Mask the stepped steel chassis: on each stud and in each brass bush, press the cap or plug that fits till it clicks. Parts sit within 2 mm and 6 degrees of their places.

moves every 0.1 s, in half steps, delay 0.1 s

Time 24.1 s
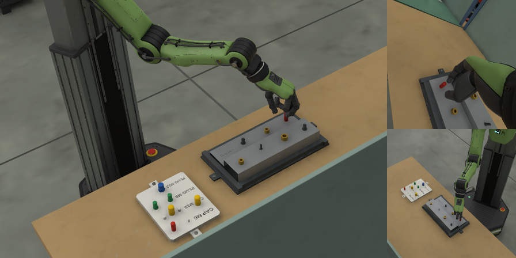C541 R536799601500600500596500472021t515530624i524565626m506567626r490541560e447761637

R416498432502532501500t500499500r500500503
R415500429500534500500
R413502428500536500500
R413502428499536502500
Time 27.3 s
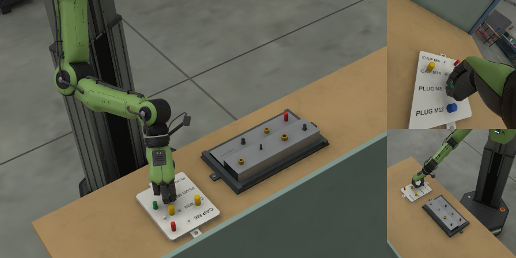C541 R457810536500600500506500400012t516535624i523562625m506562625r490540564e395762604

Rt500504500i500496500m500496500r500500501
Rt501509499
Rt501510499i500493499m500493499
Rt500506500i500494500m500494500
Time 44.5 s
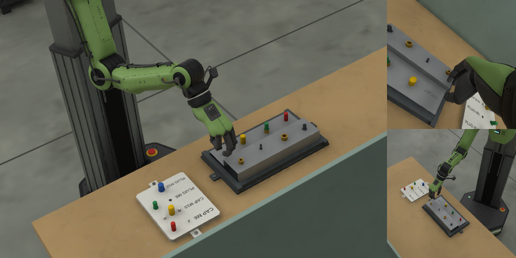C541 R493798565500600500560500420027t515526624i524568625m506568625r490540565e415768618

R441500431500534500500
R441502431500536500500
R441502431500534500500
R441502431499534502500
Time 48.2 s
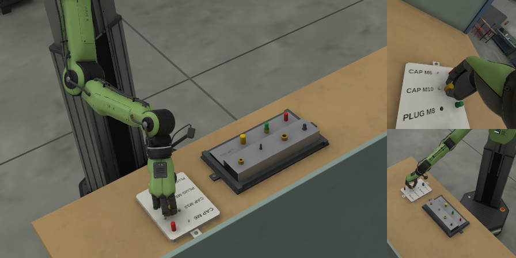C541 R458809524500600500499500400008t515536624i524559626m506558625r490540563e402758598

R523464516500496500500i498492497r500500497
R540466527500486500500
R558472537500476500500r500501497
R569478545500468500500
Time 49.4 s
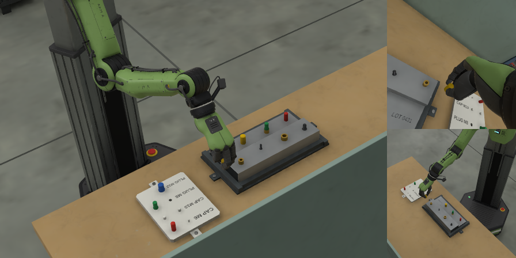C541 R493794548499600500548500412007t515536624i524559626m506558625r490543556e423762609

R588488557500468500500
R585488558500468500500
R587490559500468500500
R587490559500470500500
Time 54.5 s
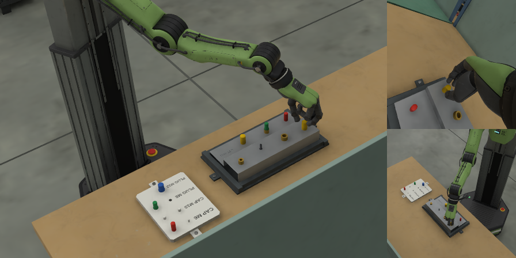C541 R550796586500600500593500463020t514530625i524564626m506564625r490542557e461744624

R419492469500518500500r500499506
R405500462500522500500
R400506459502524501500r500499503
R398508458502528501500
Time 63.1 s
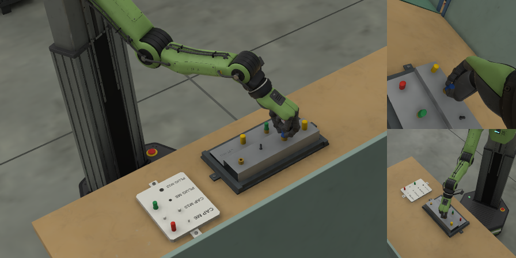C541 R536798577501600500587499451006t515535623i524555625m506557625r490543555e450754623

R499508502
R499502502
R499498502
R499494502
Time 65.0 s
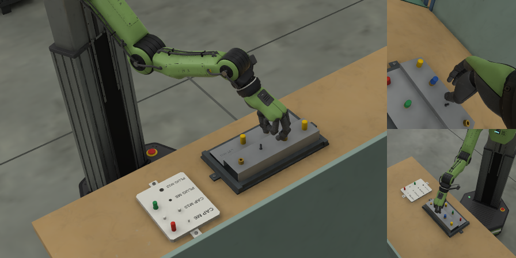C541 R526792568500600500580500439027t514526624i524568625m506568625r490541563e445756620

R420508429502532501500r500499502
R418510428501534503500
R417508425500534500500r500500501
R416510427500534500500
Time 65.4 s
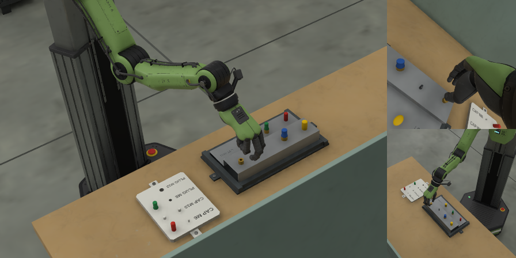C541 R510793555500600501564500424027t514526625i524568625m506568625r490540566e434759612

R418510428500536500500
R418510428500536500500
R418510428499536502500
R418510428499536502500
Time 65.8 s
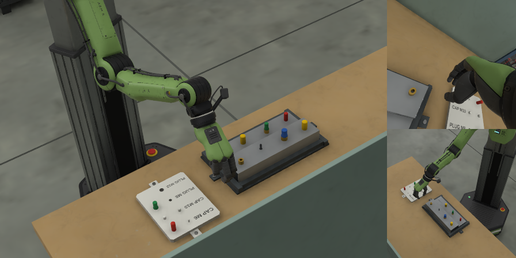C541 R491795537500600500538500408027t514526625i524568625m506568625r490540566e423758604

R418510428500536500500
R416510427500536500500
R417510430500536500500
R425510436500532500500
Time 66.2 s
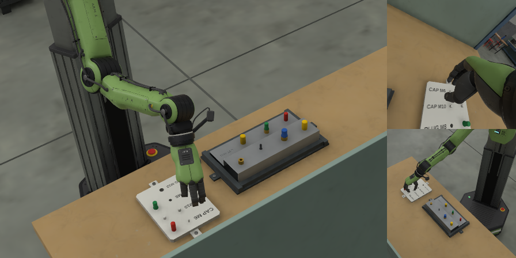C541 R473798521500600501512500401027t514526625i524568625m506568625r490540566e415755597

R436510446499526502500
R452510462499518502500
R468510474500510500500
R481506488
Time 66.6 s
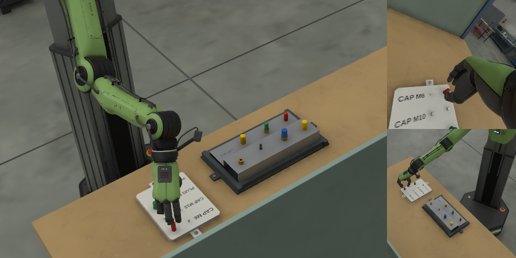C541 R461801511500600501494501400027t514526625i524568625m506568625r490540566e412750591

hold
R499500502498500499500
hold
R500500500500500500500
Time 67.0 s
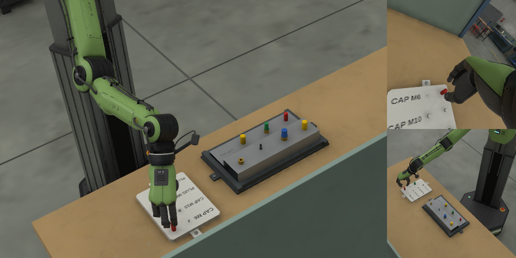C541 R460801510500600500493500400027t514526625i524568625m506568625r490540566e412750591

hold
hold
R499512502500498500500t501504500i500496500m500496500
R501524503500494500500t501504499i500499500m500498500
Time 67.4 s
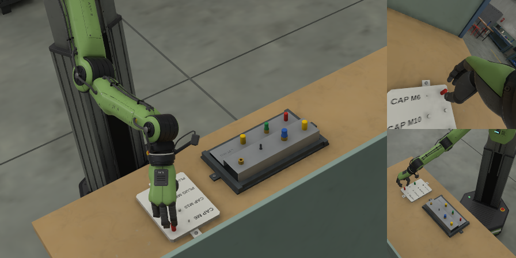C541 R460801510500600500493500400027t514526625i524568625m506568625r490540566e412750591

R501530503500494500500t501510498i499496499m500496499r500500498
R499528502500494500500t500502500i500499500m500499500r500500499
R500522500t500506499i500496500m500496499r500500499
R500514500500498500500t500496501i500500501m500500501r500500501
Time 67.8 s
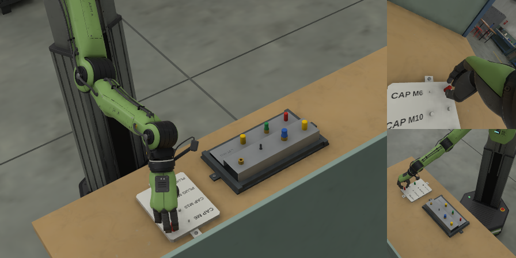C541 R460808510500600500498500400017t515533624i523564625m506564625r490540565e412751592

R500506500500498500500
Ri500501500
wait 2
Rt500505500i500495500m500494500
hold
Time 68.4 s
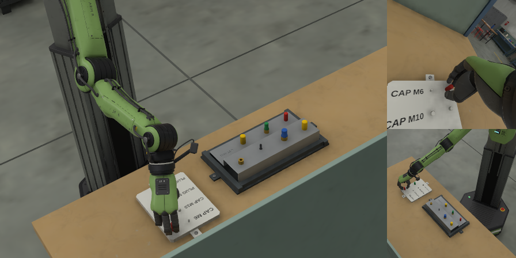C541 R460809510500600500499500400019t515530624i523564625m506564626r490540566e413751592

Rt500505500i500495500m500494499
Rt500504500i500495500m500494499
Rt500504500i500495500m500494500
Rt499500500i500494500
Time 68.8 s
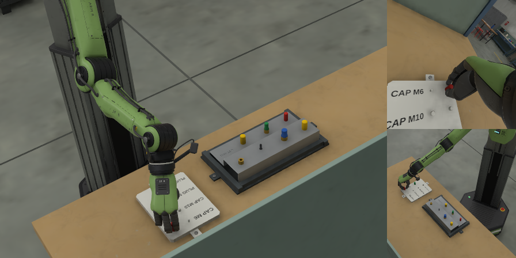C541 R460809510500600500499500400008t515535624i524558626m506557625r490540566e413751592

Rt500503499i500498499m500499499
Rt501511496i499496498m500497497r500500498
Rt502518494i498495497m500494496r500500497
Rt502518493i498493497m499492496r500500497
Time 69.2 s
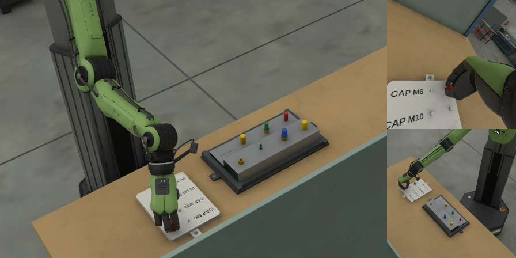C541 R460809510500600500499500400005t515536624i524555625m506555625r490540565e413751592

R500492500500502500500t501516494i498492497r500500497
R500478500500504500500r500500497
R508466506t501512496m500494497r500500497
R519460519500500500500t500509497i499493497m500495498r500500497
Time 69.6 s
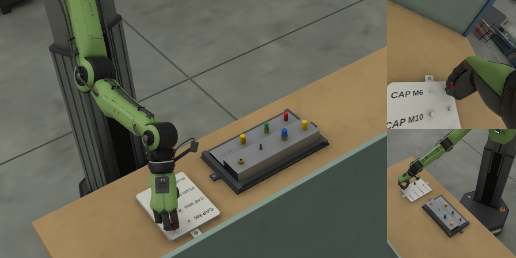C541 R460807510500600500497500400002t516538624i524556626m505554625r490540561e412751592

R537462537500492500500r500501497
R554466553500482500500m500496498
R564472563500474500500t501511497m500495498r500501498
R572476569500470500500t501513496i498493498m500494497r500501498
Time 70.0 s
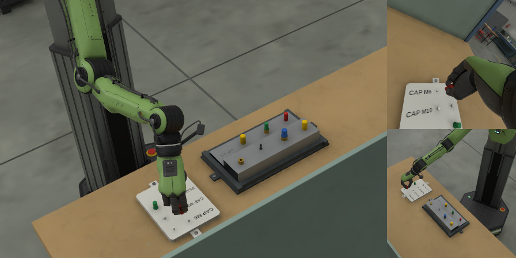C541 R467799517500600500503500400002t515538624i524555625m505554625r490541558e412753594

R576478571500466500500t501515495i498492498
R577480574502466501500i498491497m500493496r499501499
R577482574502466501500
R577484574500464500500
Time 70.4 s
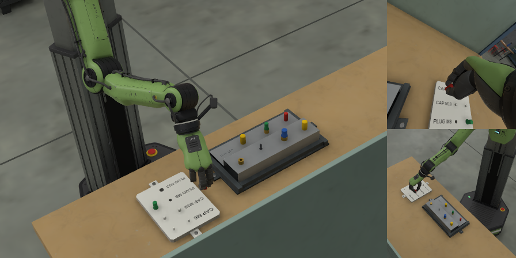C541 R482794533500600500528500404002t515538624i524555626m506554625r490542556e417757600

R578486575500464500500
R577486574500464500500
R577486574500464500500
R578490575501466498500
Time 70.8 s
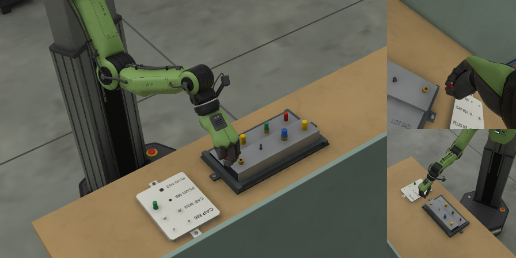C541 R498790548499600500553500415002t515538624i524555625m506554625r489543555e425760608

R574494570501468498500
R566496564500470500500
R552500552500476500500
R537508537500484500500
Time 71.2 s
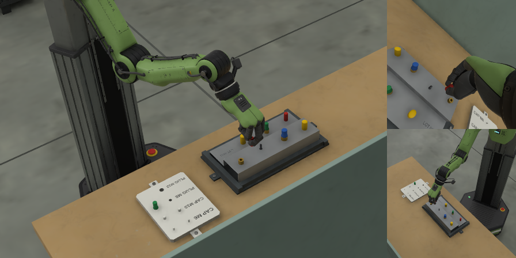C541 R514789563500600500572500431002t515538624i524555625m506554625r489543555e436760616

R522508523500492500500
R509504509
R503502504500500500500
hold
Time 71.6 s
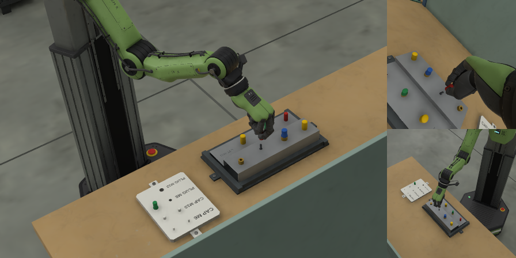C541 R519790568500600500577500437002t515538624i524555625m506554625r489543555e439760619

R500500500500500500500
R499506502t502515494i497491496m500494497
R496516503
R495522504
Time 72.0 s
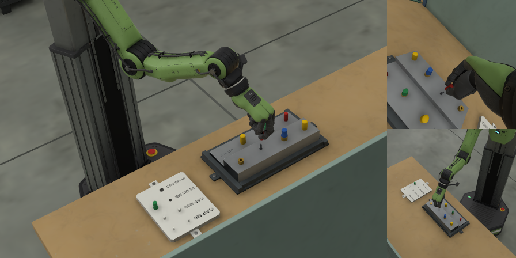C541 R519791569500600500577500437002t515538624i524555625m506554625r489543555e439760620

R496520503
R500518500
R500518500
R500514500
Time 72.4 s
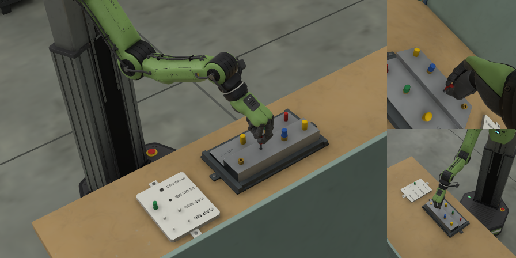C541 R519795569500600500578500437002t516538624i524556625m506554625r489543555e438761620

hold
hold
hold
R501500503
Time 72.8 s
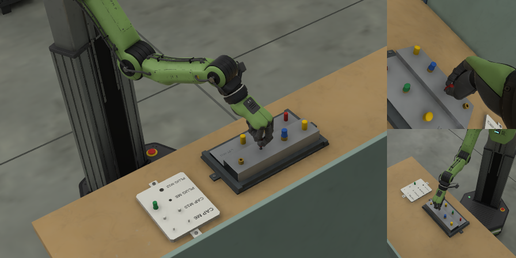C541 R519797569500600500577500437002t516538624i524556625m506554625r489543555e437761621

hold
R501502503
R501510503
R501518503
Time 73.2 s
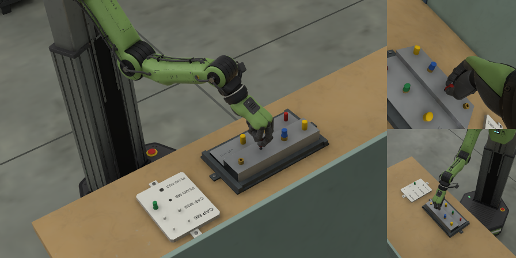C541 R519797569500600500578500437002t516539624i524556625m506554625r489543555e437761621

R501516503
R501512503500500500500
R501512503
R499516502
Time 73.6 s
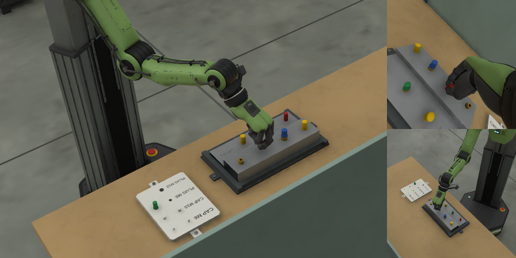C541 R519799569500600500578500437001t516539624i524556625m506554624r489543555e437761621

hold
hold
R501506503
R501500503
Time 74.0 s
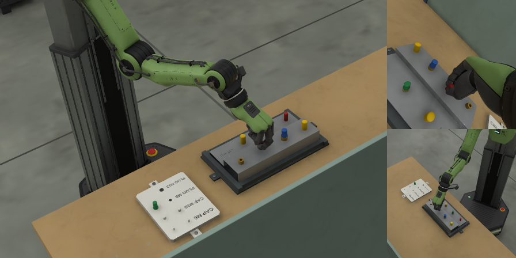C541 R519800569501600500578499437001t516538624i524555625m506553624r489543555e437762621

R501496503t500514495i498489496
R501492503
hold
R501494503
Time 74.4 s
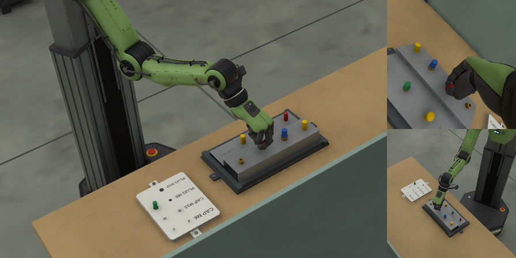C541 R519799569500600500578500437001t516539624i524555625m506554625r489543555e437762621

Rt501515495i497492497
hold
Rm500493497
R502496501t501508497i498495498m500497498r501499502
R502498501t500497499i500503499m500505499r501499505
Rt499490500i500508499m501510500r501496507
R502494501t499489501i500509500m501511501r500497507
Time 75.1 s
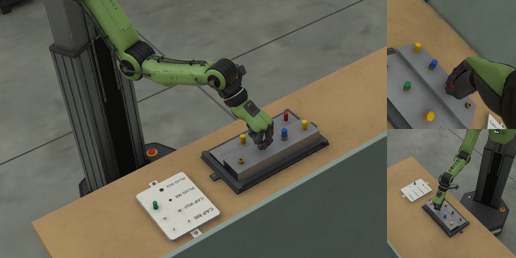C541 R519799569500600500578500437004t516538624i524557626m506556625r490542558e437762621

R502482501m500508501r500500506
R496474498m500503500
R477474488500508500500
R452480475500516500500i500499500m500499500
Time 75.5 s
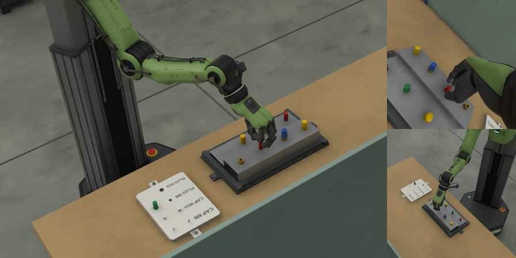C541 R519796569500600500578500437024t515528625i524566625m506567625r490540566e437761620

R431492464500524500500
R419500456500530500500
R415506451500532500500
R413510450499534502500
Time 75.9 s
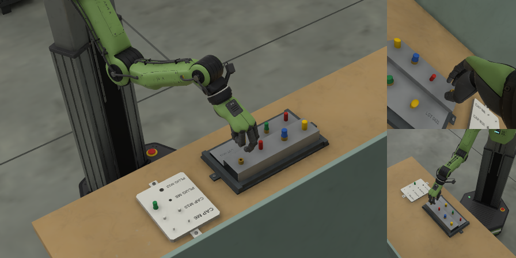C541 R505793562501600500566500425024t515527625i524565625m506566625r490541566e427764617

R415510451501534503500
R416510454502534501500
R418510455500534500500
R418512455500534500500
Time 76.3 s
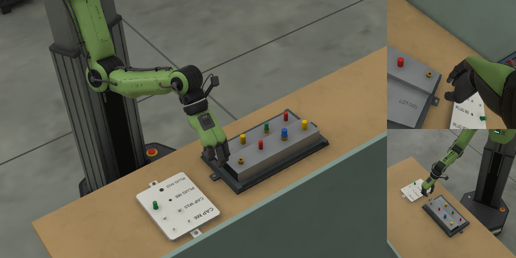C541 R487796551500600500544500410024t515527625i524565625m506566625r490541566e414764610

R422510455500534500500
R426510457500534500500
R428510460500534500500
R431510464502536501500
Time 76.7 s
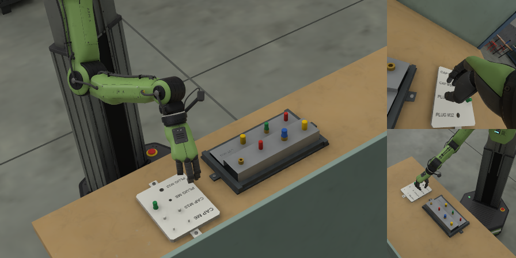C541 R470798542500600500519500402024t515527625i524565625m506566625r490541566e402762605

R434508463501536503500
R437508465499534502500
R446508470500530500500
R455508474500526500500
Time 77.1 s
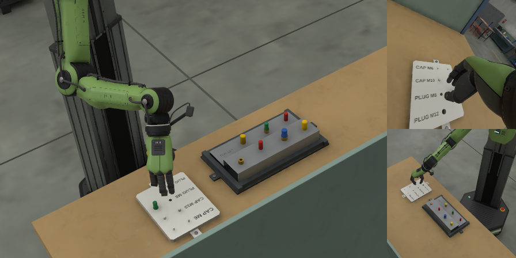C541 R456800534500600500493500400024t515527625i524565625m506566625r490541566e396759601

R465510482500520500500
R473510486499512502500
R486506493
R494502499500502500500
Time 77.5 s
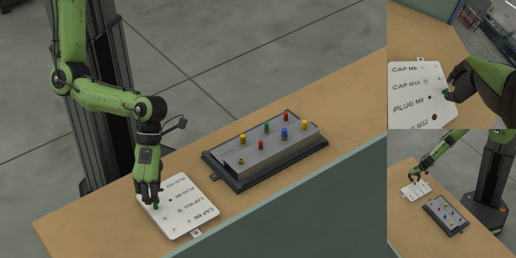C541 R448803530500600500478500403024t515527625i524565625m506566625r490541566e393758599

R499500502
hold
hold
hold
R502510501500494500500t501504499i499498499m500499499
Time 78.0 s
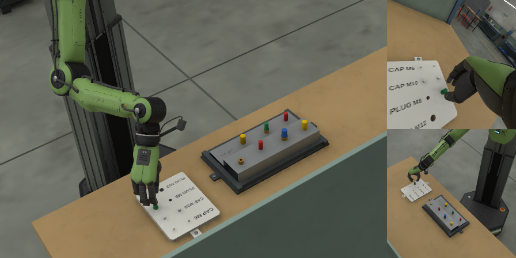C541 R447803529500600500477500403024t515527625i524565625m506566625r490541566e393758599

R501522503500490500500t501509498i499496499m500496499r500500498
R501528503500490500500t500504499i500498500m500499500r500500499
R502528501500490500500t500507498i500497499m500497499r500500498
R500522500500492500500t500496501i500502501m500501501r500500501
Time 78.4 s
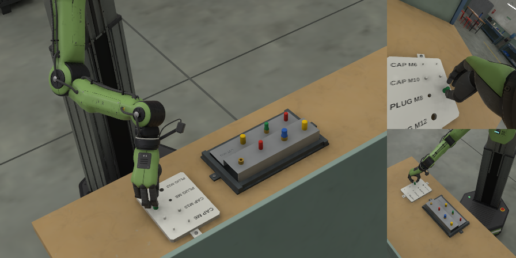C541 R447806530500600500481500402016t515533623i523563625m506563624r490541565e393758600

R500514500
Ri500502501m500501501
R499502502
hold
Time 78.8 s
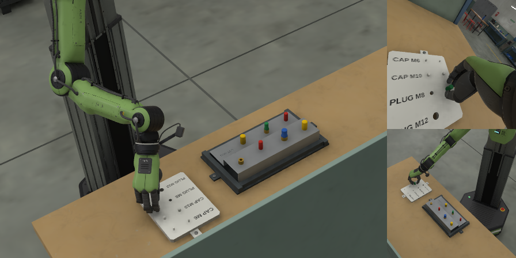C541 R447810530500600500486500401019t515530624i523564626m506564625r490541566e392759601

R500500500
Rt500504500i500495500m500496500
Rt500505500i500494500m500495500
Ri500494500m500495500
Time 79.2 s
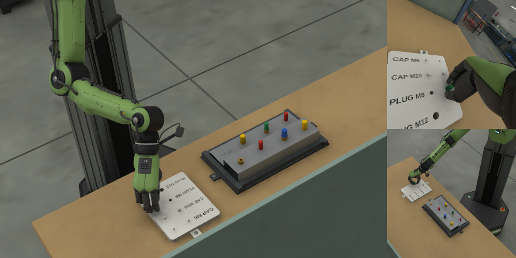C541 R447811530500600500486500401015t515531624i523561626m506562626r490541566e392759601

Rt500504500i500494500m500495500
Rt500504500i500494500m500495500
Ri500494499m500494499
Rt500502499i500497499m500498499
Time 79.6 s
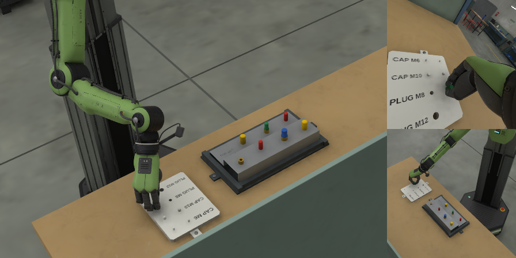C541 R447810530500600500486500401005t515535625i524555626m506556626r490541566e392759601

Rt500509497i499496498m500496498r500500498
Rt501516494i498494497m499494496r500500497
Rt502517494i498493497m499493496
R502498501i498492497m499492496r500500497
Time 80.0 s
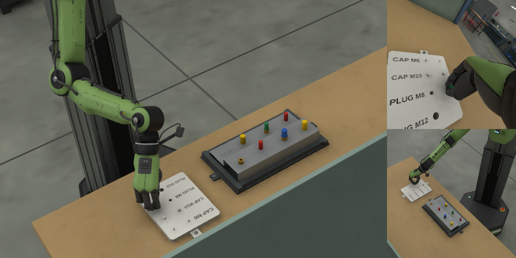C541 R447810530500600500486500401002t515537624i524553625m506555625r490541564e392759601

R502486501500504500500r500500497
R504470502500506500500
R514460507500502500500t501515495r500500497
R529458513500494500500
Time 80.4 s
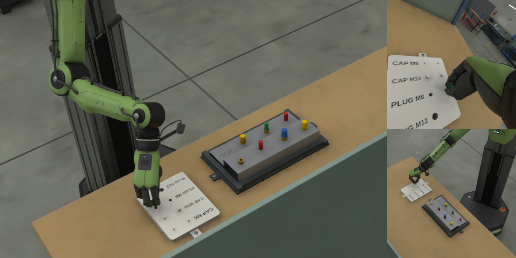C541 R448807530500600500483500401001t516538624i524553625m505555625r490541561e393759600

R547460522500482500500r500501497
R562466528500472500500
R569472532500466500500
R575474534500464500500m500491496r499501499
